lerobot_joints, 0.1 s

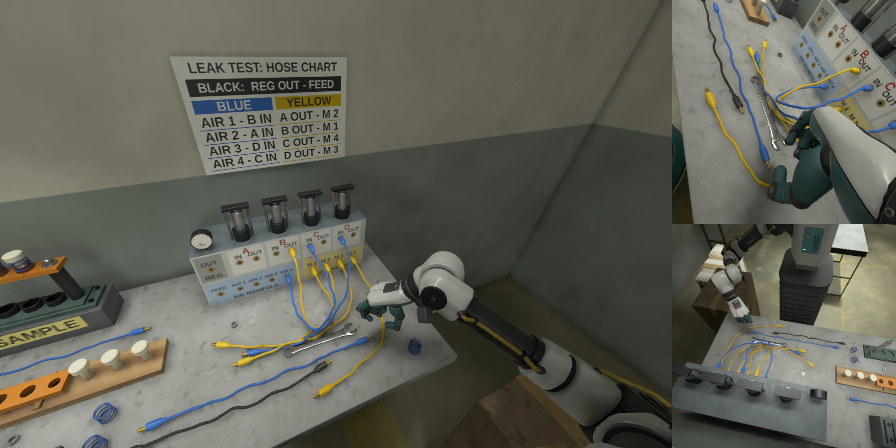R joints -3 56 128 72 -71 -12, 381 -277 948, -6 6 -100, 70 71 0, 17, tips 17 24 106, 17 69 108, 6 43 74, -10 40 66, -21 39 60. Torso joints 379. Base. Head -22 33. Camera 82 -39 1500, 77 -31 -56, -38 -93 0
{"j1.pos": -3.4, "j2.pos": 56.2, "j3.pos": 128.2, "j4.pos": 71.6, "j5.pos": -70.9, "j6.pos": -11.5, "grip.pos": 17, "thumb_x.pos": 17.0, "thumb_y.pos": 24.5, "thumb_z.pos": 106.3, "index_x.pos": 17.4, "index_y.pos": 68.9, "index_z.pos": 107.5, "middle_x.pos": 6.2, "middle_y.pos": 43.2, "middle_z.pos": 74.2, "ring_x.pos": -9.9, "ring_y.pos": 40.1, "ring_z.pos": 66.0, "little_x.pos": -21.0, "little_y.pos": 38.7, "little_z.pos": 59.8, "t1.pos": 379.0, "forward.pos": 0.0, "left.pos": 0.0, "turn_left.pos": 0.0, "pan.pos": -22.0, "tilt.pos": 33.1}

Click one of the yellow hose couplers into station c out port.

{"j1.pos": -3.0, "j2.pos": 55.1, "j3.pos": 128.8, "j4.pos": 70.7, "j5.pos": -72.2, "j6.pos": -11.0, "grip.pos": 18, "thumb_x.pos": 17.0, "thumb_y.pos": 24.3, "thumb_z.pos": 106.3, "index_x.pos": 17.4, "index_y.pos": 69.0, "index_z.pos": 107.5, "middle_x.pos": 6.1, "middle_y.pos": 43.2, "middle_z.pos": 74.3, "ring_x.pos": -10.0, "ring_y.pos": 40.2, "ring_z.pos": 65.9, "little_x.pos": -20.7, "little_y.pos": 38.6, "little_z.pos": 59.9, "t1.pos": 378.9, "forward.pos": 2.2, "left.pos": 14.4, "turn_left.pos": -1.1, "pan.pos": -22.1, "tilt.pos": 33.2}
